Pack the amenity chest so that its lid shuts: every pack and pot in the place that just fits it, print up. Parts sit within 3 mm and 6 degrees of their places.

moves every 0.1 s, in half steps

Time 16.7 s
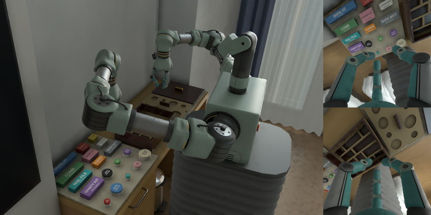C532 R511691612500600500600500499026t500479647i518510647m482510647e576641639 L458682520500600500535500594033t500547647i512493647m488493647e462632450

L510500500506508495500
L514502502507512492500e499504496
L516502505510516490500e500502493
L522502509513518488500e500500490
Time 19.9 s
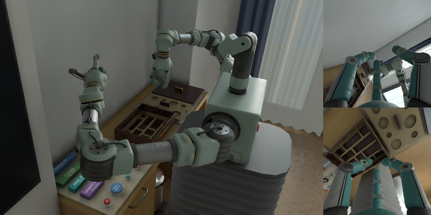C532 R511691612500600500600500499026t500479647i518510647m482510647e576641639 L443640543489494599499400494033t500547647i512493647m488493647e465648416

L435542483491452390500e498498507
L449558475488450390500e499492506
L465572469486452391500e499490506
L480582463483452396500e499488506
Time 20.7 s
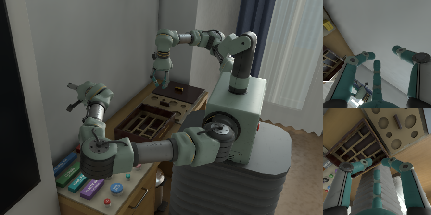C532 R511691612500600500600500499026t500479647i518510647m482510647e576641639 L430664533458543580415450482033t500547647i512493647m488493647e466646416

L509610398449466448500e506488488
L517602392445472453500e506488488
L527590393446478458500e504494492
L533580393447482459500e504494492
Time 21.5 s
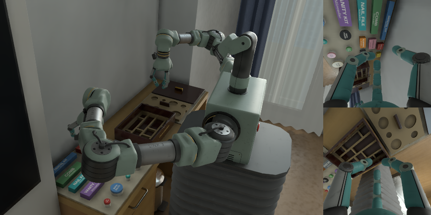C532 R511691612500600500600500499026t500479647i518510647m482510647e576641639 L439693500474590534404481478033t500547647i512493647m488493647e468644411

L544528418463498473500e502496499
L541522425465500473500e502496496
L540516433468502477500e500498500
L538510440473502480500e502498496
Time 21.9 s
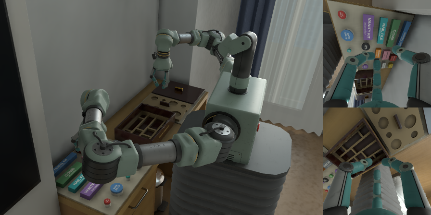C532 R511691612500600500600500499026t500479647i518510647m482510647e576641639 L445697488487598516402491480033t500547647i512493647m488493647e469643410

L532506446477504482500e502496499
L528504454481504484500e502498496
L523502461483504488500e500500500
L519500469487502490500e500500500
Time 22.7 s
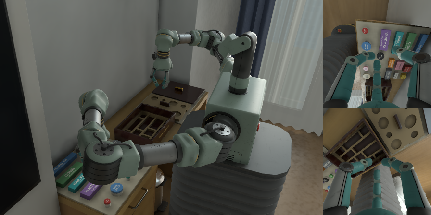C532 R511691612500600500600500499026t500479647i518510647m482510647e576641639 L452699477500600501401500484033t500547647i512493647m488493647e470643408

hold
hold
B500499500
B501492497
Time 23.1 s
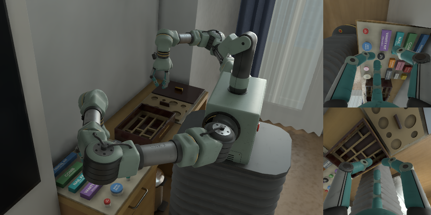C532 R511691612500600500600500499026t500479647i518510647m482510647e576641640 L452699477500600500401500484033t500547647i512493647m488493647e470643408

B501478492
B502463486
B502451482
B503446480
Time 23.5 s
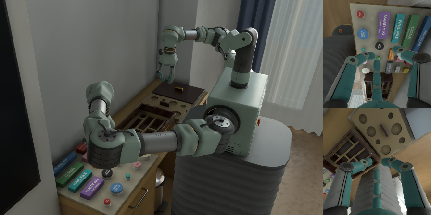C532 R521691629500600500600500494026t500479647i518510647m482510647e585641652 L456699497501600500401501488033t500547647i512493647m488493647e470642425

L505496506498500501500 B503446480
B502453482
B501465487
B501482493
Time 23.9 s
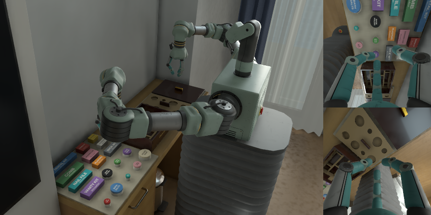C532 R534691650499600499599501490026t500479647i518510647m482510647e599641670 L463698521500600499400500493033t500547647i512493647m488493647e474643448

hold
hold
hold
hold
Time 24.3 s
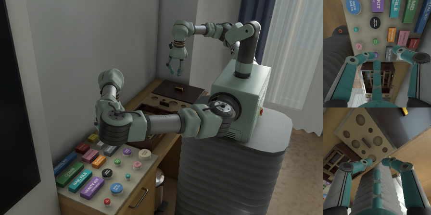C532 R532690648500600501600500490026t500479647i518510647m482510647e599640671 L461699518500600500400500492033t500547647i512493647m488493647e474643450

hold
hold
hold
hold
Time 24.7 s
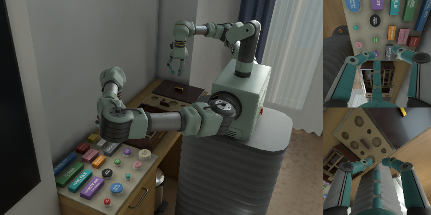C532 R533691650500600500599500490026t500479647i518510647m482510647e600641671 L462699520500600500400500493033t500547647i512493647m488493647e473643450

hold
hold
hold
hold
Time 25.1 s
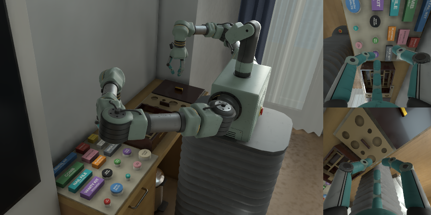C532 R533691649500600500599500490026t500479647i518510647m482510647e600641671 L462699520500600500400500493033t500547647i512493647m488493647e473643450

E503500
E520499
E544497
E563496
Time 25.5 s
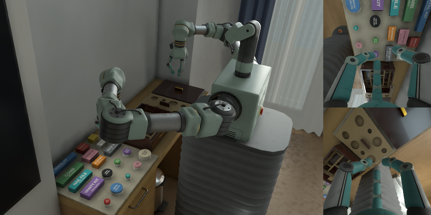C532 R533691649500600500599500490026t500479647i518510647m482510647e600641671 L462699520500600500400500493033t500547647i512493647m488493647e473643450

E561496
hold
hold
hold
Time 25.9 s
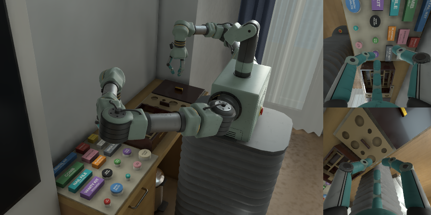C532 R533691649500600500599500490026t500479647i518510647m482510647e600641671 L462699520500600500400500493033t500547647i512493647m488493647e473643450

hold
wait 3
L501484502
L497478508500502500500
L488490526500510500500
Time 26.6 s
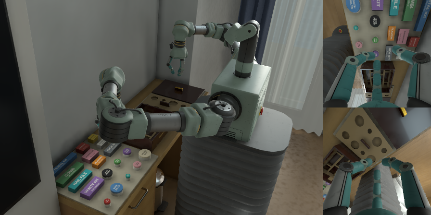C532 R533691649500600500599500490026t500479647i518510647m482510647e600641671 L462697520500600500400500493033t500547647i512493647m488493647e473642451

L478516546500520500500
L468550567500530500500
L461576579500538500500
L457592585501542502500
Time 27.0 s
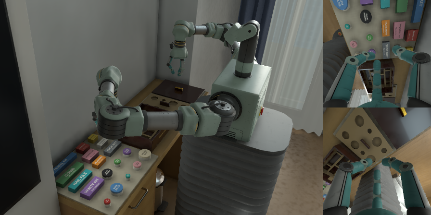C532 R533691649500600500599500490026t500479647i518510647m482510647e600641671 L457702529501600500400501506033t500547647i512493647m488493647e470646460

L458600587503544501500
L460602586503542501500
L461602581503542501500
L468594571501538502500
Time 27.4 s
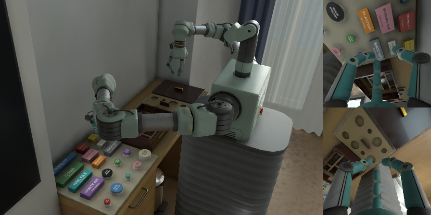C532 R533691649500600500599500490026t500479647i518510647m482510647e600641671 L451718542501600500404501528033t500547647i512493647m488493647e467659473

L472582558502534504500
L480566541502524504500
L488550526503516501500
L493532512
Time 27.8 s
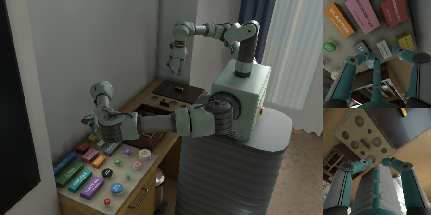C532 R533691649500600500599500490026t500479647i518510647m482510647e600641671 L447730550500600500409500542033t500547647i512493647m488493647e468668482

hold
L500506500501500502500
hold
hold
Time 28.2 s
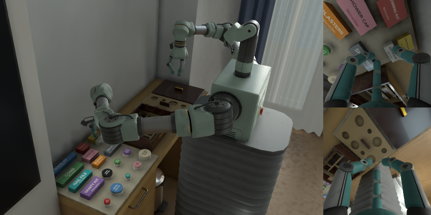C532 R533691649500600500599500490026t500479647i518510647m482510647e600641671 L446732551500600501410500544033t500547647i512493647m488493647e468670483

hold
L501482497
L500468500500498500500
L499460507500482500500
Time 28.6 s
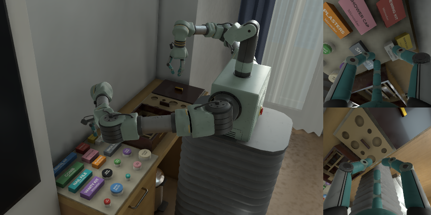C532 R533691649500600500599500490026t500479647i518510647m482510647e600641671 L446730551500600501410500543033t500547647i512493647m488493647e468669483

L499466516499462498500
L498476523498440496500
L496484529497424495500
L495492531497414495500
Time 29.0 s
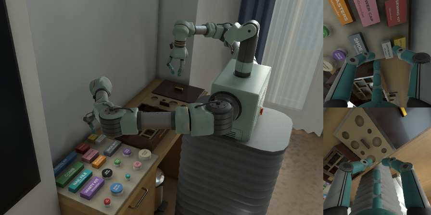C532 R533691649500600500599500490026t500479647i518510647m482510647e600641671 L446726555502600500401502514033t500547647i512493647m488493647e467665487

L494496534496408495500
L496500533494406496500
L496502533494406496500
L495506531494406496500
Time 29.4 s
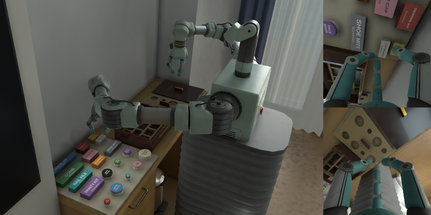C532 R533691649500600500599500490026t500479647i518510647m482510647e600641671 L445727560505600498406504465033t500547647i512493647m488493647e468661495

L495508531494406496500
L494508529492408497500
L496508529493410499500
L496510524493420499500
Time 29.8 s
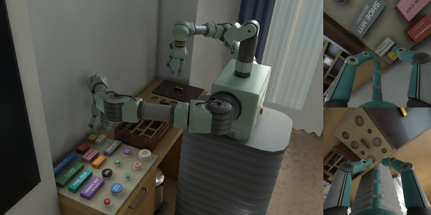C532 R533691649500600500599500490026t500479647i518510647m482510647e600641671 L444729565507600497434503425033t500547647i512493647m488493647e469660502

L498512519493430499500
L498516514495448498500
L500518509496464500500
hold
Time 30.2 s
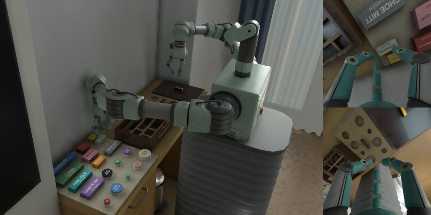C532 R533691649500600500599500490026t500479647i518510647m482510647e600641671 L443731568509600496457500410033t500547647i512493647m488493647e470660507

L502508499
hold
hold
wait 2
Lt500509500
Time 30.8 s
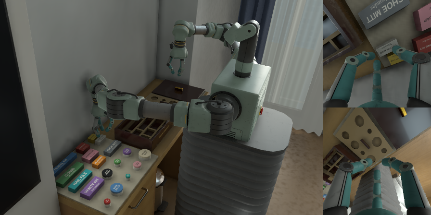C532 R533691649500600500599500490026t500479647i518510647m482510647e600641671 L443732568509600496459500409033t500547647i512493647m488493647e470661508

hold
Lt500509500
Lt500509499
hold
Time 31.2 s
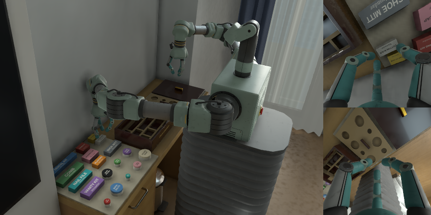C532 R533691649500600500599500490026t500479647i518510647m482510647e600641671 L443732568509600496459500409040t500557647i512493647m488493647e470661508

Lt500506500
hold
Lt500503500
Lt500503500
Lt500503500
hold
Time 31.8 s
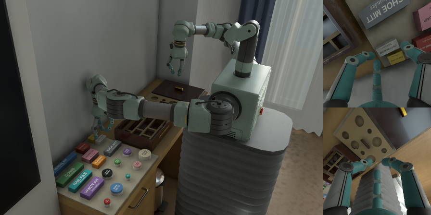C532 R533691649500600500599500490026t500479647i518510647m482510647e600641671 L443732568509600496459500409046t500566647i512493647m488493647e470661508

Lt500502500
Lt500502500
Lt500502500
L501498497
L502508499503500501500t500501500
L504520498t500501500
L504530498
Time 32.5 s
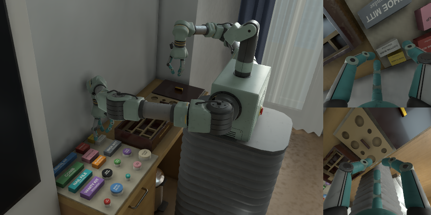C532 R533691649500600500599500490026t500479647i518510647m482510647e600641671 L443734568509600497459501409048t500569647i512493647m488493647e470662508

L503530496t500501500
L503524496t500501500
L503518496t500501500
Lt500501500
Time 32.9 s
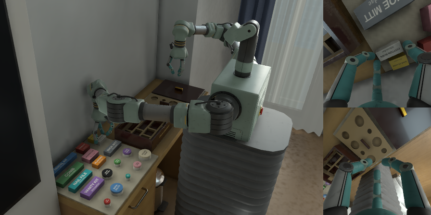C532 R533691649500600500599500490026t500479647i518510647m482510647e600641671 L444738568509600497459501409049t500570647i512493647m488493647e471665508

Lt500501500
Lt500501500
Lt500501500
Lt500501500
Lt500501500
Lt500496501i499501500m501501500
hold
Lm501501500
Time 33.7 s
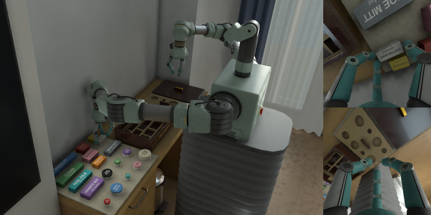C532 R533691649500600500599500490026t500479647i518510647m482510647e600641671 L444739568509600497459501409047t500569647i511494647m489494647e471665508

Lt500498500
Lt500498500
hold
Lt500498500
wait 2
Li499501500m501501500
hold
Lt500499499
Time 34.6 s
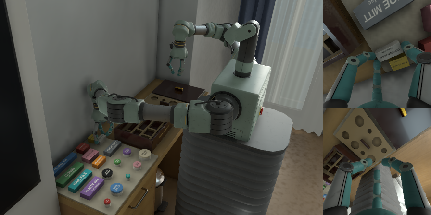C532 R533691649500600500599500490026t500479647i518510647m482510647e600641671 L444739568509600497459501409044t500566647i510494647m490494647e471665508

hold
Li499501499m501501499
Lt500496500
L501496497t500495501
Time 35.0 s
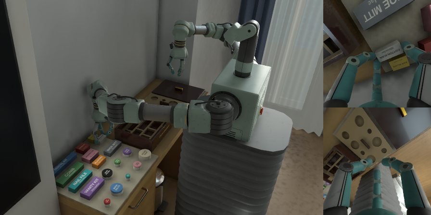C532 R533691649500600500599500490026t500479647i518510647m482510647e600641671 L444739568509600497459501409043t500566646i510494647m490494647e471665508

L501488497i499501499
L501478497t500495501
L501462497t500495501i499502500
L503452496e498468501
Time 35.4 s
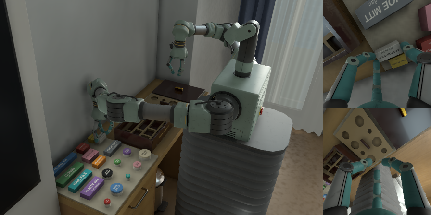C532 R533691649500600500599500490026t500479647i518510647m482510647e600641671 L443736568508600497459501409043t500564647i510493647m490493647e470664508

L503446496
L503450496
L501462497
hold
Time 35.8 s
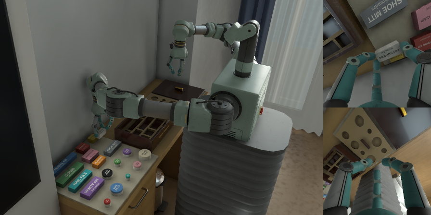C532 R533691649500600500599500490026t500479647i518510647m482510647e600641671 L444729568508600497459501409043t500564647i510493647m490493647e470658507

hold
hold
L503496496
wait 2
L514480502
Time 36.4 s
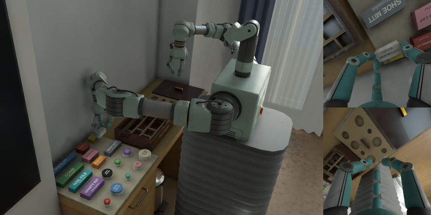C532 R533691649500600500599500490026t500479647i518510647m482510647e600641671 L444728568508600497459501409043t500564647i510493647m490493647e470658507

L529464510
L555448522504500498500
L578442533506498495500
L601448542512498488500
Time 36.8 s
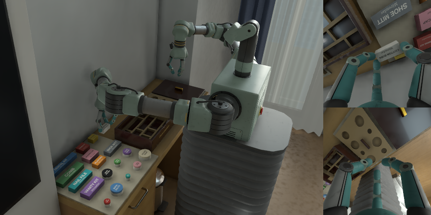C532 R533691649500600500599500490026t500479647i518510647m482510647e600641671 L450722571509600498459502409043t500564647i510493647m490493647e469654506

L616456551518498482500
L626468554521500479500
L632478556524500475500
L634488557525500474500
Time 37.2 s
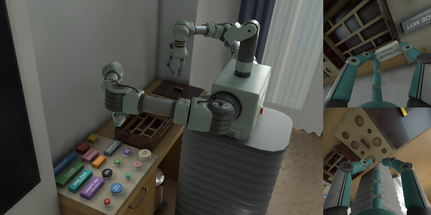C532 R533691649500600500599500490026t500479647i518510647m482510647e600641671 L468717580518598508461515409043t500564647i510493647m490493647e469652506

L636496556525498473500
L636500556525498473500
L634504557525498473500e506546517
L634510557526498472500e508552521
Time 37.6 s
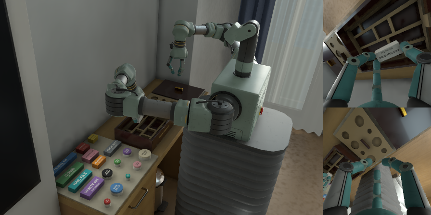C532 R533691649500600500599500490026t500479647i518510647m482510647e600641671 L489717590531593520465531412043t500564647i510493647m490493647e470657507

L632516556529498473500
L625522553527498474500
L617528548525498474500
L596534538521498479500
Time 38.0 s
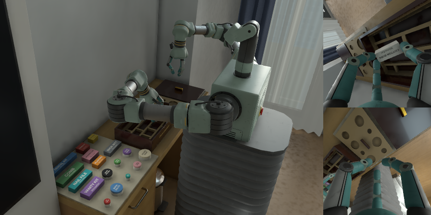C532 R533691649500600500599500490026t500479647i518510647m482510647e600641671 L509720599543584533471548417043t500564647i510493647m490493647e471666510

L574538529516500483500
L546536518510500488500
L526530507
L510520502
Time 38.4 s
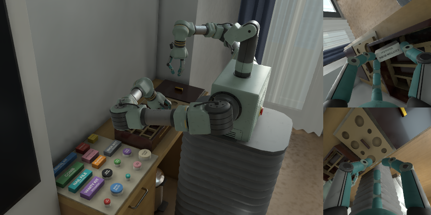C532 R533691649500600500599500490026t500479647i518510647m482510647e600641671 L518726603550578539475555420043t500564647i510493647m490493647e474676512

L504510498502500499500
hold
hold
hold
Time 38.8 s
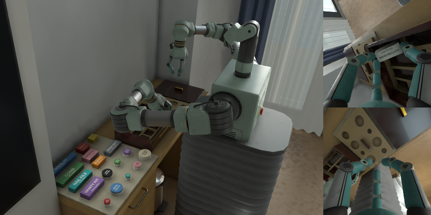C532 R533691649500600500599500490026t500479647i518510647m482510647e600641671 L519727603550577539476556421043t500564647i510493647m490493647e474677512

L505502502503496501500
L508508507504496500500
L509512509504496500500
L507512505504498503500
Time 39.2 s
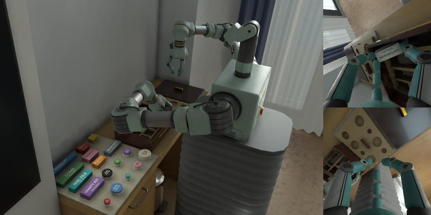C532 R533691649500600500599500490026t500479647i518510647m482510647e600641671 L519729605549577541477557421043t500564647i510493647m490493647e474679512

L505506496507498514500
L506502484512498525500
L511500481516498532500
L516498483518500533500
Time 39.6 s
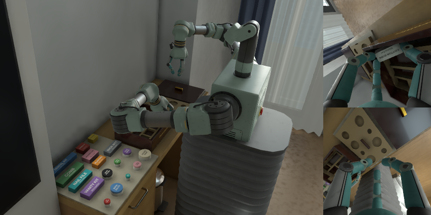C532 R533691649500600500599500490026t500479647i518510647m482510647e600641671 L520730603539580546471558424043t500564647i510493647m490493647e474678510

L514498489514500524500
hold
hold
hold
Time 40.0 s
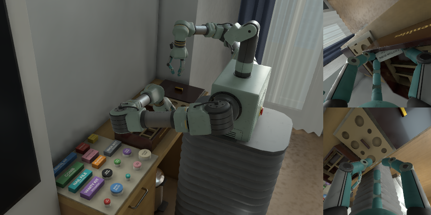C532 R533691649500600500599500490026t500479647i518510647m482510647e600641671 L521730603533580550466559427043t500564647i510493647m490493647e473677509

hold
hold
Lt500504499i501500500m498501500
hold
Lt500504499m498501500
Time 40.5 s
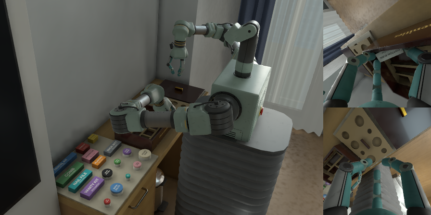C532 R533691649500600500599500490026t500479647i518510647m482510647e600641671 L521730603533580550466559427046t500567646i510493647m489494647e473677509

Lt500502500i501500500
Lt500501500m500499500
hold
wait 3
L500482496t500501501
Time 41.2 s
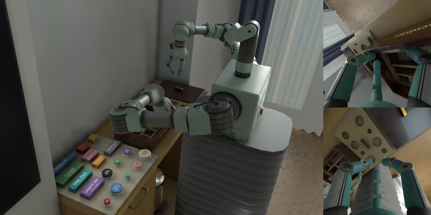C532 R533691649500600500599500490026t500479647i518510647m482510647e600641671 L521730603533580550466559427047t500569646i511493647m488493647e473677509

L497466488
L484446477498500501500t500502500
L469438459496496500500t500503500
L449436436490488498500t500503500
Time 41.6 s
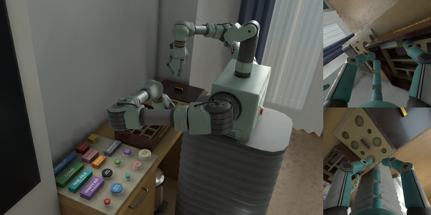C532 R533691649500600500599500490026t500479647i518510647m482510647e600641671 L518723599532581549466558426050t500572647i511493647m488493647e471672507

L430444414484478494500
L415456397478470491500t500501500
L406468388472464489500
L404480384472460489500
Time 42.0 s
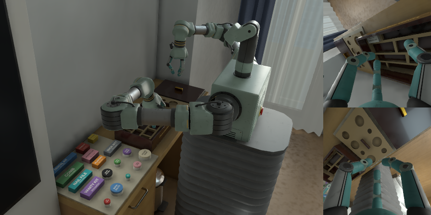C532 R533691649500600500599500490026t500479647i518510647m482510647e600641671 L505717584528585545481551416051t500573647i511493647m488493647e467662493

L403488382471458490500
L403494382471458490500
L401498383471458492500
L401502383471456492500
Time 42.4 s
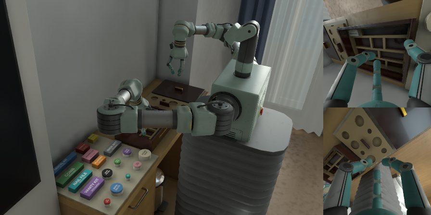C532 R533691649500600500599500490026t500479647i518510647m482510647e600641671 L490716567524590537504538407051t500573647i511493647m488493647e467655477

L401506383472456493500
L400508382473454495500
L400510382474454497500
L401512383474454497500
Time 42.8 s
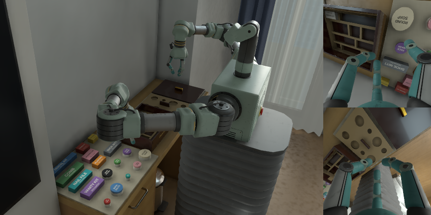C532 R533691649500600500599500490026t500479647i518510647m482510647e600641671 L474718549518594530527524407051t500573647i511493647m488493647e469652463

L401514383475454499500
L402516385475452499500
L401518383476450501500
L402518385476450501500
